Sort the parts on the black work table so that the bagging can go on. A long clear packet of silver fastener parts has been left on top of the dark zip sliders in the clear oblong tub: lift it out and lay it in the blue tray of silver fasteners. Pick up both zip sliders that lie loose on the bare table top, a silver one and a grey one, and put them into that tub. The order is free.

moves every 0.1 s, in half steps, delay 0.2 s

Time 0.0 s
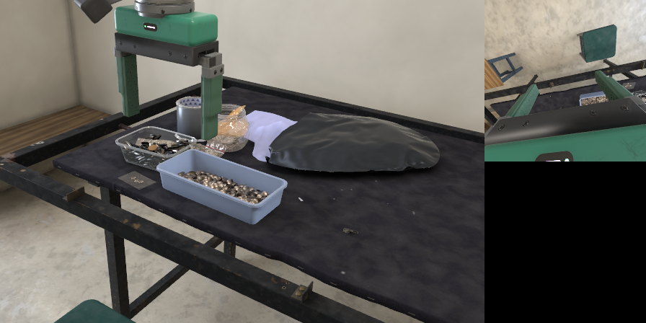C526 R480551383500600500416500554110e400493415

hold
R500498500
Re500510500
Re500520500
Re502530500
Re502534500
Re504536500
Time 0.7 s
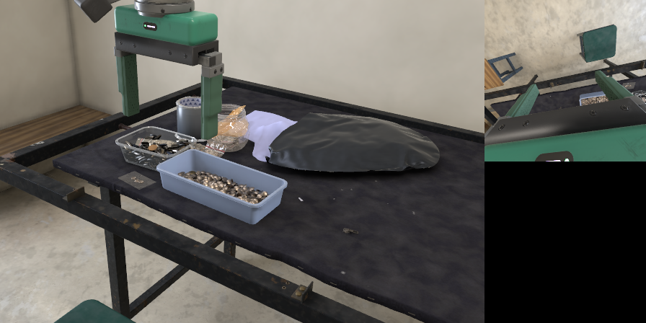C526 R480551383500600500416500554110e400495415

Re504534499
Re504530499
Re504524499
R500502500
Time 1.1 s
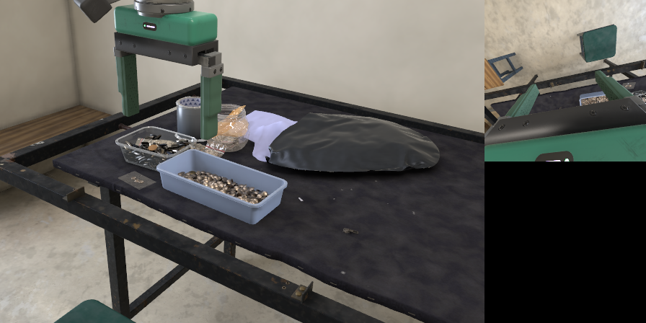C526 R480551383500600500416500554110e400502415

hold
hold
hold
hold
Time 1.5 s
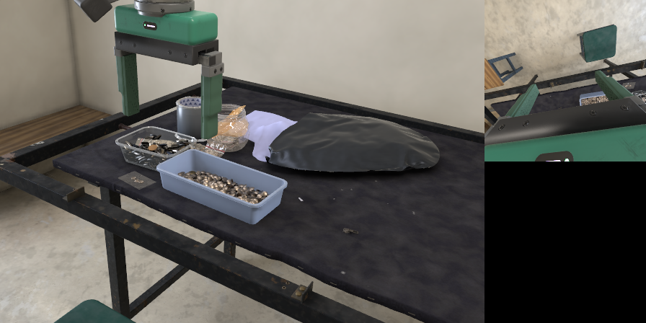C526 R480551383500600500416500554110e400505415

B501500500
B506500500
B515500500
B527500500
B538500500
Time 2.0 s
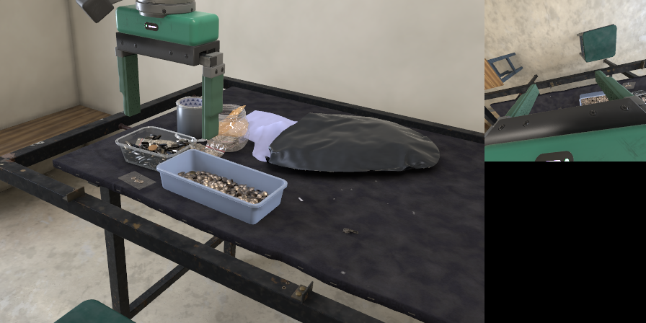C526 R481551384500600500416500554110e401505416

B547500500
B555500500
B562500500
B567500500
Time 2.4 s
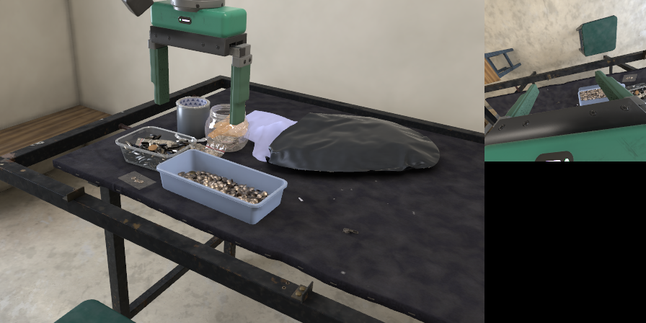C526 R489551398500600500416500554110e408505428

B569500500
B572500500
B571500500
B568500500
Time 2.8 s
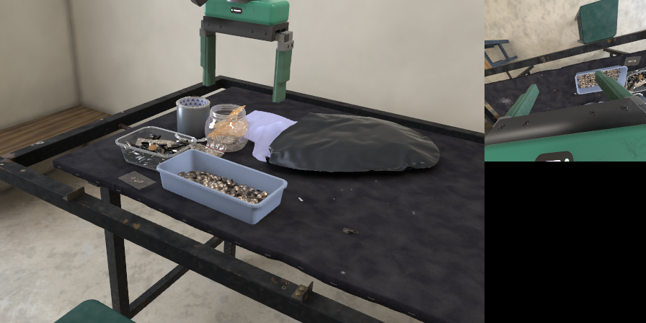C526 R504551421500600500416500554110e423505450

B565500500
B560500500
B553500500
B545500500
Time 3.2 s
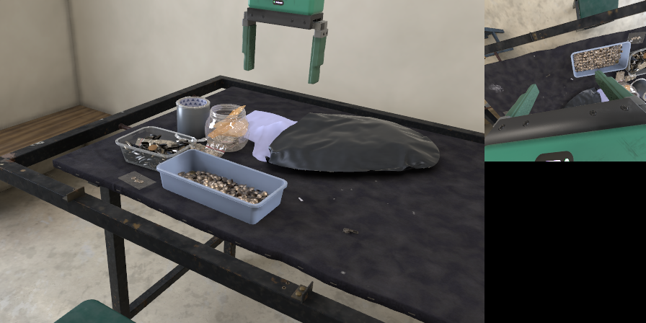C526 R518551443500600500416500554110e438505474

B535500500
B525500500
B514500500
hold
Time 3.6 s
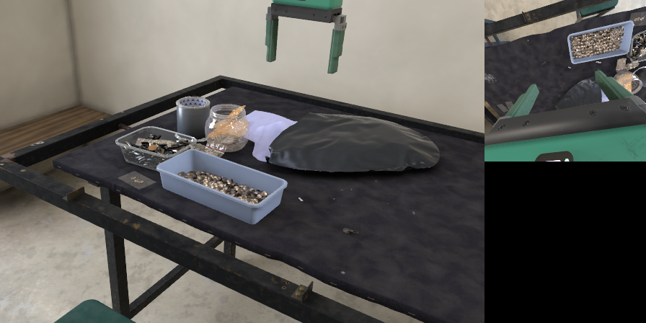C526 R528551459500600500416500554110e448505491

hold
hold
hold
hold
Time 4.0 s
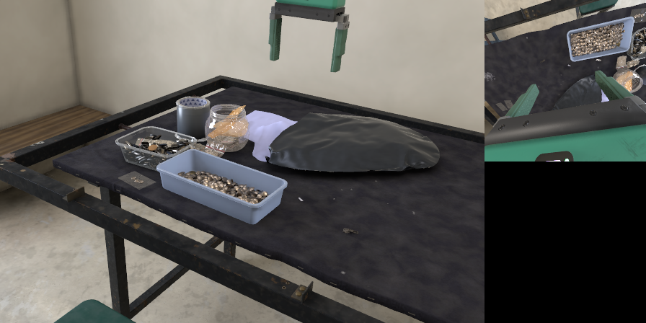C526 R530551462500600500416500554110e450505494

R483500506500516500460
R468500512500530500460
R458500515500538500460
R462498515500540500460
R460500515500540500460
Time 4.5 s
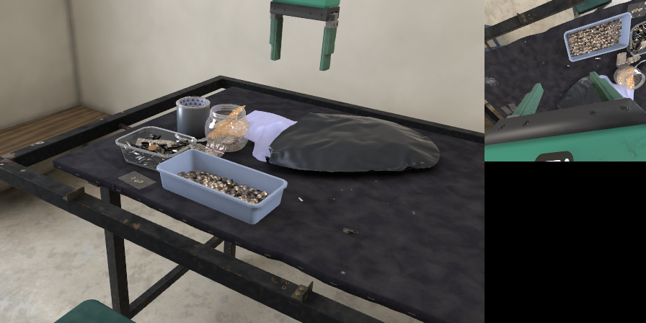C526 R527551463500600500421500562081e447506495

R460500515500538500463
R460500515500538502500
R460500515502538502500
R462500515502538500500
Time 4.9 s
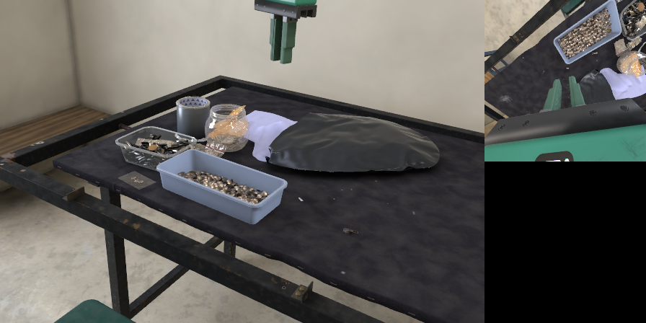C526 R520551465501600500439501579017e440510498

R460500513500538500500
R460500515500538500500
R460500515500538500500
R462500513502538502500
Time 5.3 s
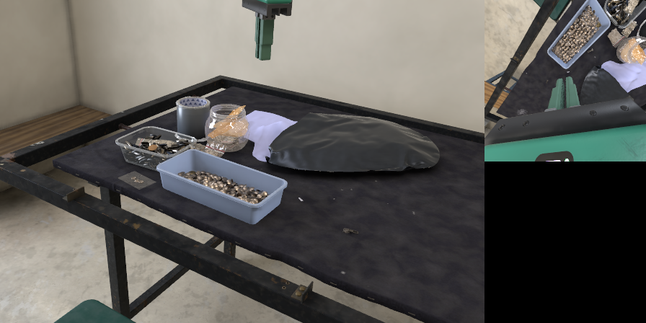C526 R511551469500600500466500594006e432513500

R466500514502534502500
R479500507500522500500
hold
R500500500
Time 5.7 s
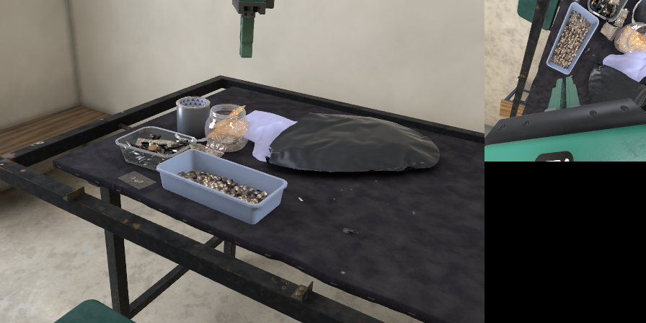C526 R504551471500600500489500599006e425515501

hold
hold
R502502500
R500510500e502510498
R500520500e502522500
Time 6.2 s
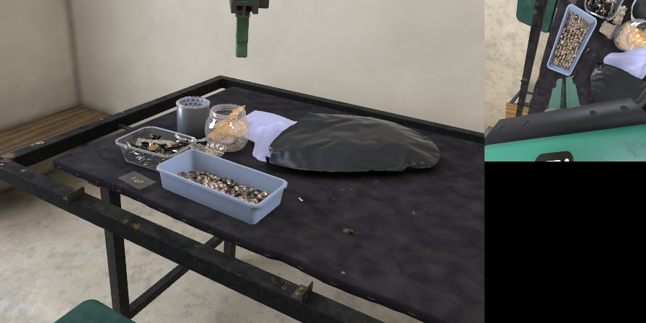C526 R502551472500600500495500600006e423516501

R498532500e502534500
R500540500e502540500
R500552500e500546498
R500558500e498548500
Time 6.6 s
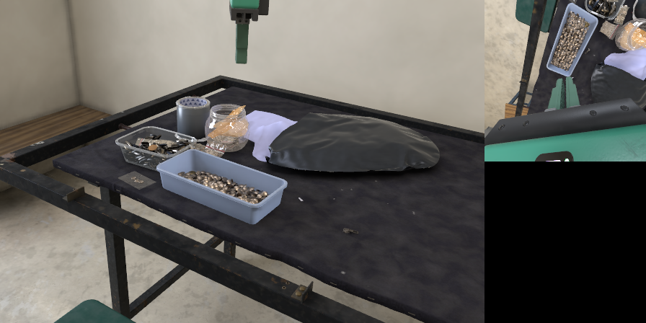C526 R502554472500600500495500600006e424519501

R500554500e498546500
R500546500e500544500
R500544500e500544500
R500544500e500544500
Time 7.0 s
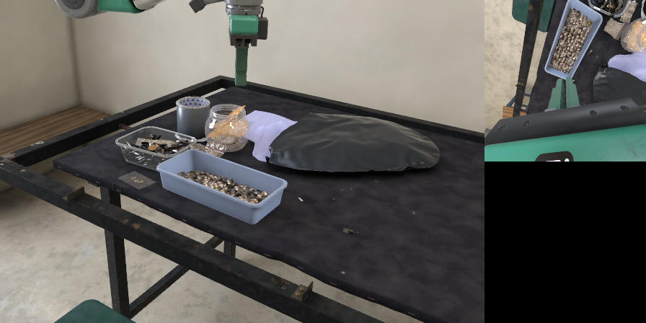C526 R502566472500600500495500600006e423529501

R500542500e500544500
R500544500e500544500
R500542500e500544500
R500544500e500544500
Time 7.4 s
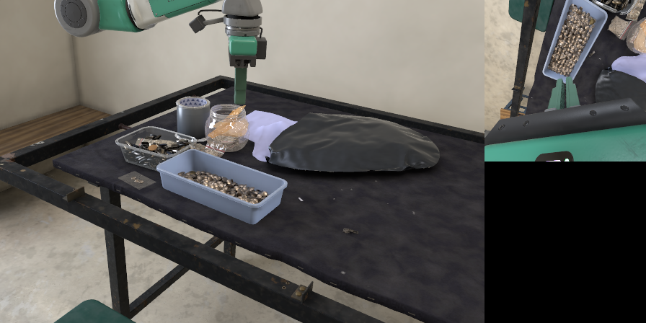C526 R502573472500600500495500600006e423538501

R500544500e500544500
R500542500e500544500
R500542500e500544500
R500544500e500544500
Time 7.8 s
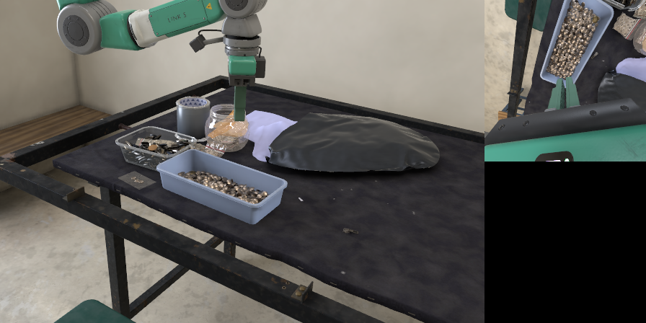C526 R502583472500600500495500600006e423547501

R500544500e500544500
R500544500e500544500
R500544500e500544500
R500544500e500544500
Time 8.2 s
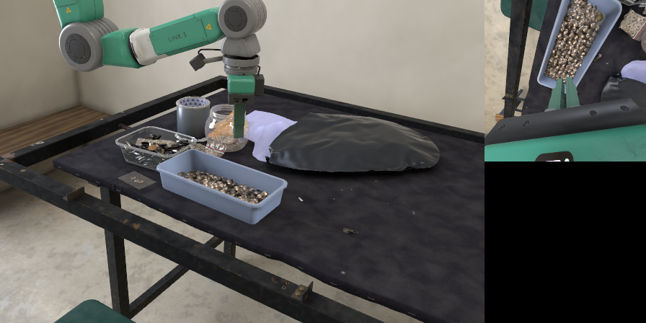C526 R502592472500600500495500600006e423556501

R500540500e502544500
R500532500e504544499
R500522500e504534499
R500512500
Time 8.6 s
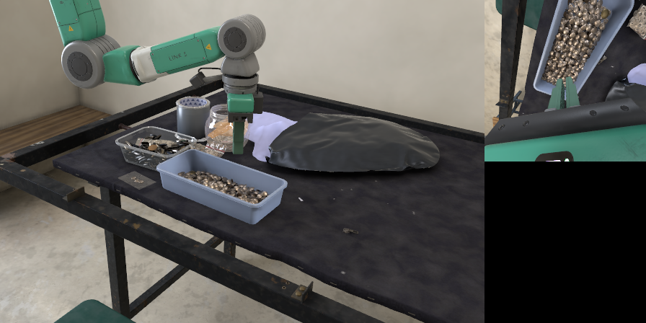C526 R502601472500600500495500600006e423565501

hold
hold
hold
hold
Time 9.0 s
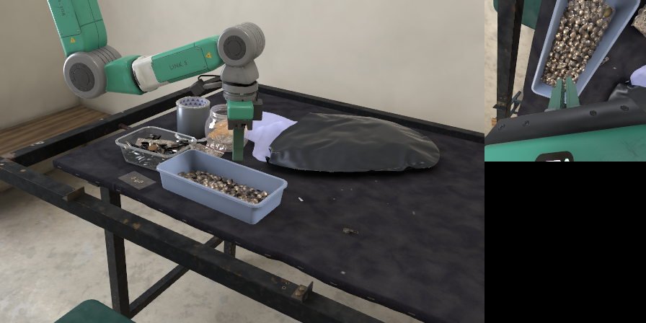C526 R502604472500600500495500600006e424569501

R516526486
R532554472
R543574465
R540580471
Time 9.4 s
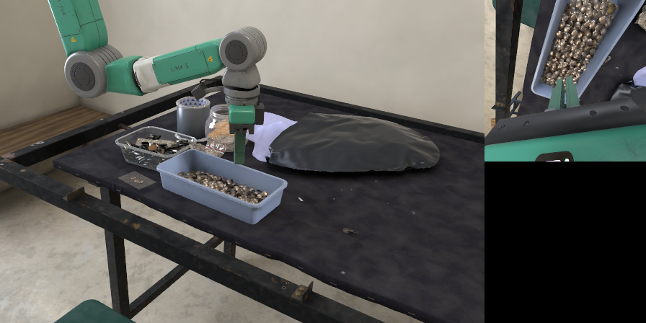C526 R504607470500600500495500600006e424569501

R524572483
R507560495
R487546508
R473532519
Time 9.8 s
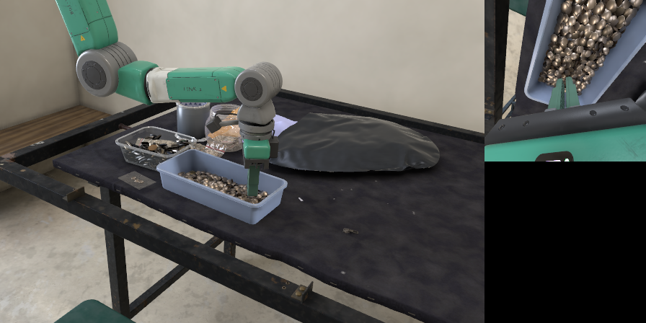C526 R510622465500600500495500600006e431567500

R463520526
R454514529
R452508532
R449504536
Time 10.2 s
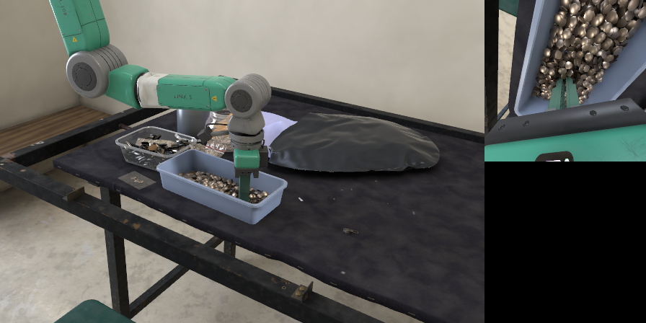C526 R505628469500600500495500600006e425569501

R449504536
R453504537
R478502534
R502504531
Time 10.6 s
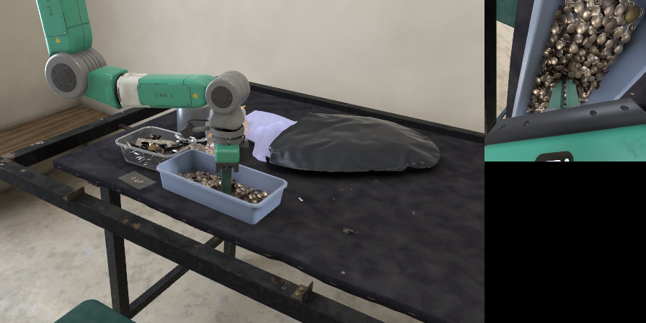C526 R495628476501600499495501600006e413570502

R529504510
R540504487
R544504471
R544502469
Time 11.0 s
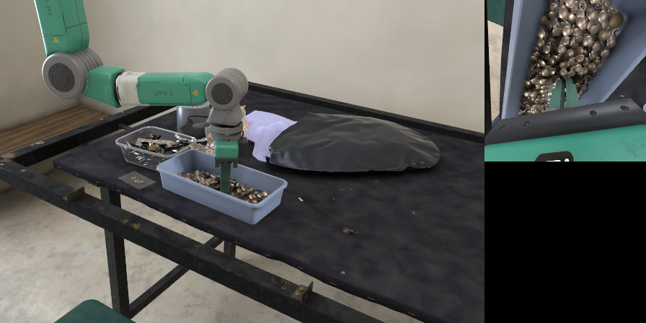C526 R497628480500600500495500600006e412570503

R544502469
R548500468
R546500467
R542500469
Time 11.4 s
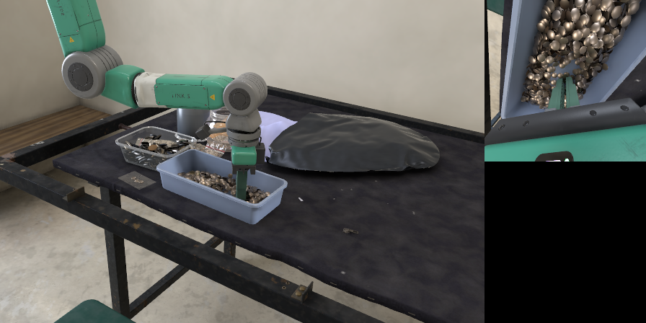C526 R504628474500600500495500600006e422569502

R518500468
R494500465
R476500465
R473500471
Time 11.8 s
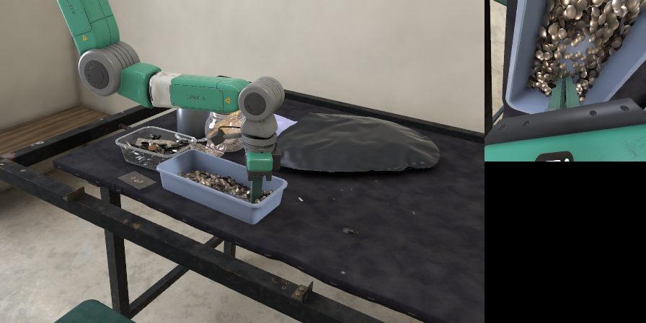C526 R512628467500600500495500600006e432567500

R467500492
R458502515
R452502530
R454502533
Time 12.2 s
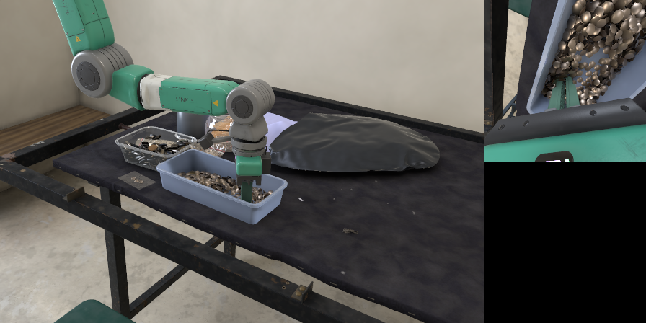C526 R506628463500600500495500600006e428568500

R456502533
R454502533
R452502532
R455504535
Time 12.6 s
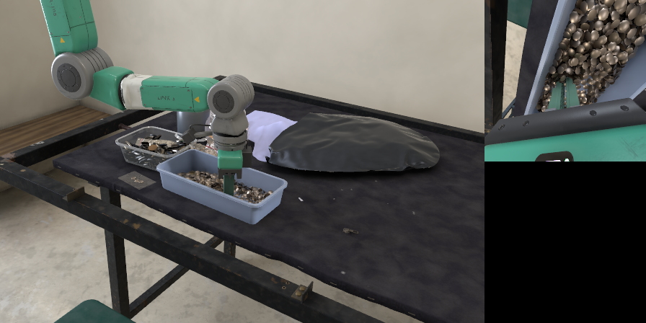C526 R497628469501600500495501600006e417570501

R481502538
R509504541
R529502544
R532502538
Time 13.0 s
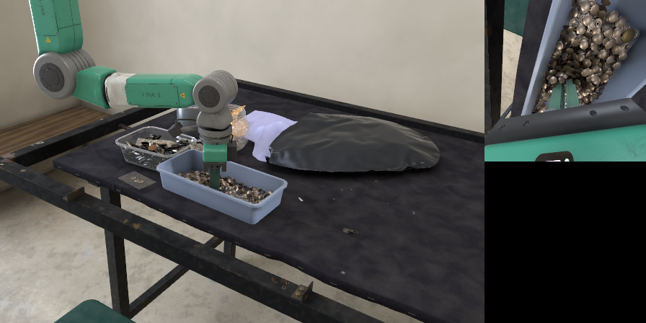C526 R490628475501600499495501600006e408571502

R535500512
R544500487
R550498472
R548500468
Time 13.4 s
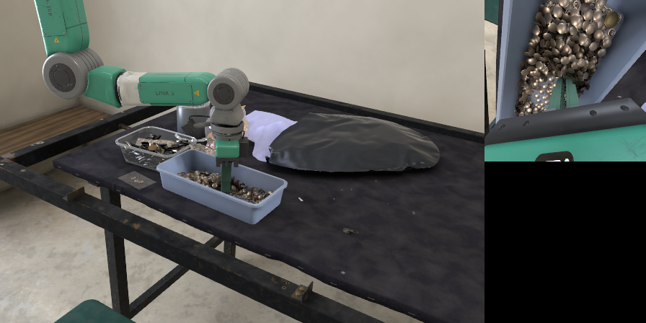C526 R497629481500600500495500600006e412571503

R544500467
R549500466
R548498468
R544500471
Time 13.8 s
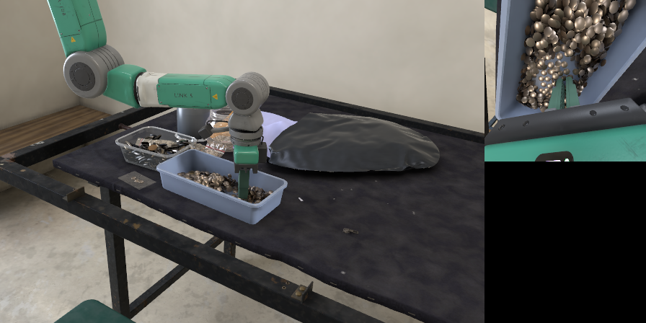C526 R507629475500600500495500600006e423569502

R529500479
hold
hold
hold
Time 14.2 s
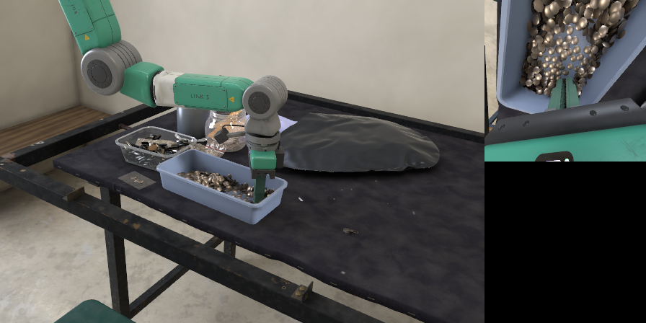C526 R514628470500600500495500600006e433566501

hold
hold
hold
hold
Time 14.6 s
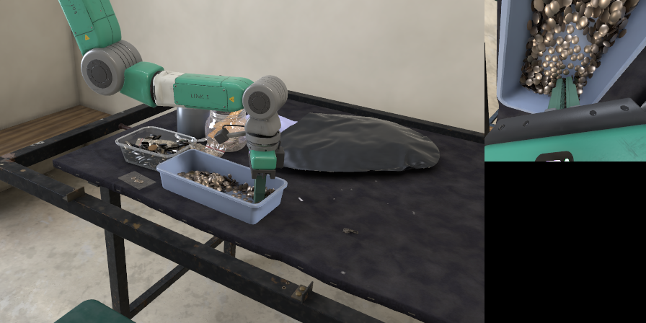C526 R514628470500600500495500600006e433566501

hold
R500500500
hold
hold
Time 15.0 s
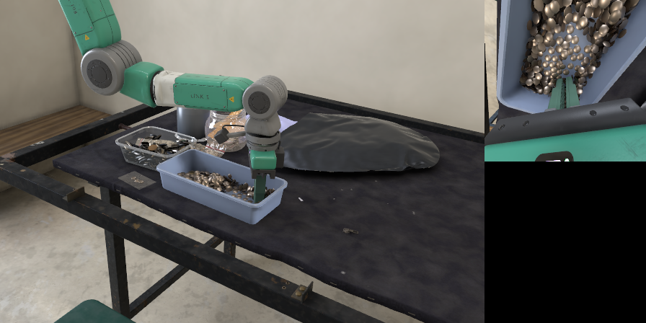C526 R514628470500600500495500600006e433566501

hold
hold
hold
hold
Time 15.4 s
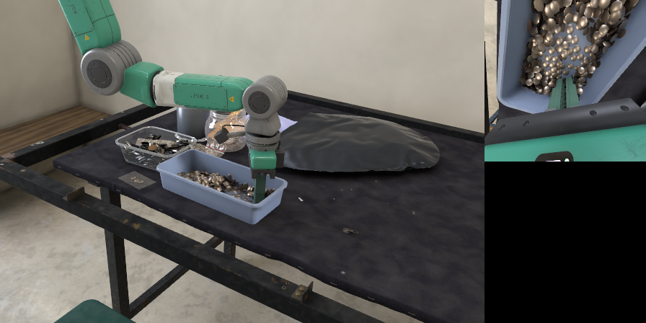C526 R514628470500600500495500600006e433566501

hold
hold
hold
hold
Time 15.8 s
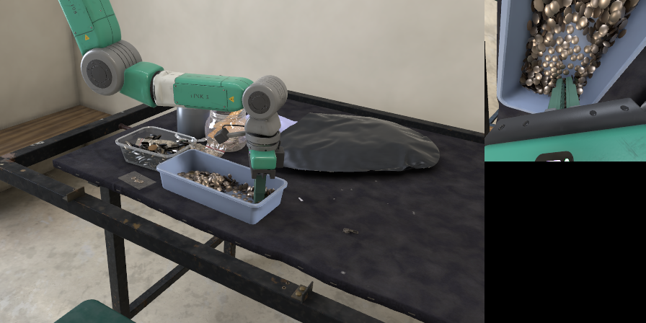C526 R514628470500600500495500600006e433566501

hold
hold
hold
hold
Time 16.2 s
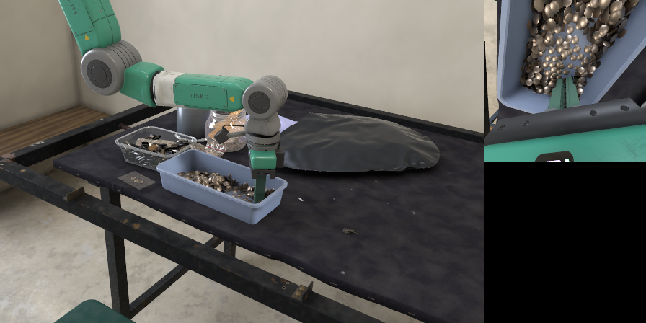C526 R514628470500600500495500600006e433566501

hold
hold
hold
hold
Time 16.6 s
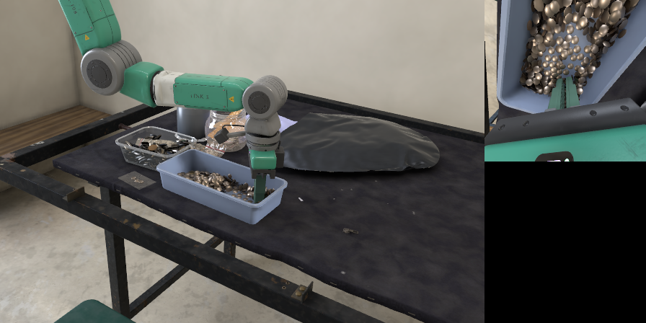C526 R514628470500600500495500600006e433566501

hold
hold
hold
hold
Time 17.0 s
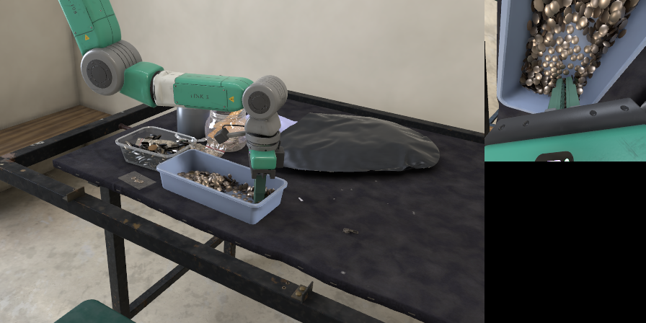C526 R514628470500600500495500600006e433566501

hold
hold
hold
hold
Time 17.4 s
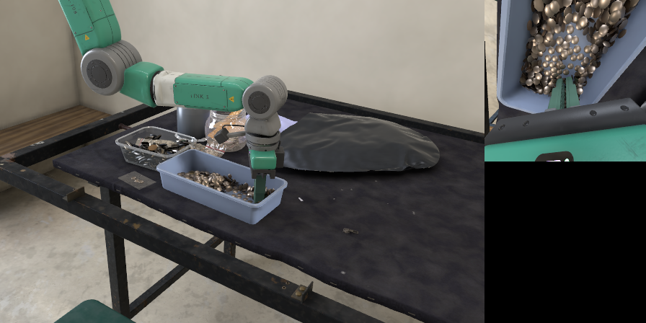C526 R514628470500600500495500600006e433566501

hold
hold
hold
hold
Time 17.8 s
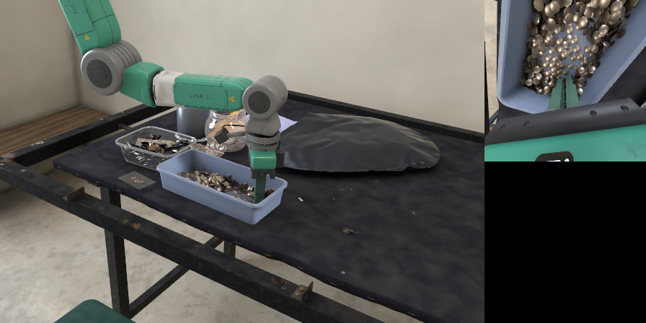C526 R514628470500600500495500600006e433566501

R478500513
R456500527
R441502535
R443502533
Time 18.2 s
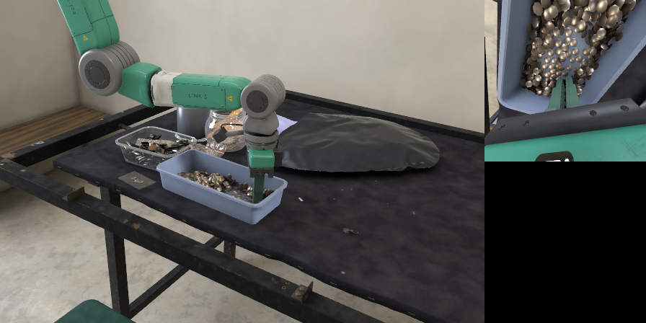C526 R512628472500600500495500600006e432567501

R443502533
R444504531
R463506520
R483508508
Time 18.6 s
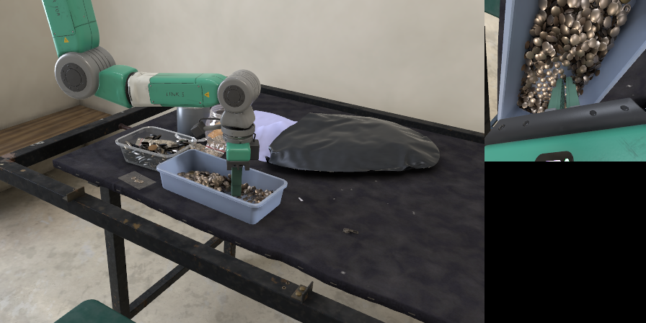C526 R500628478501600500495500600006e418570502

R484506500
R472506495
R490506483
R522506472
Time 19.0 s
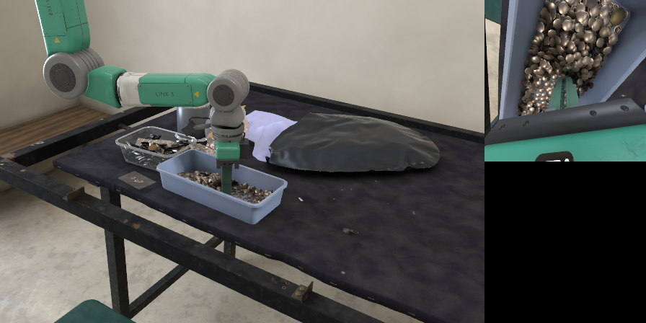C526 R495629480501600500495500600006e412570502

R544506467
R546506467
R546506467
R547504465
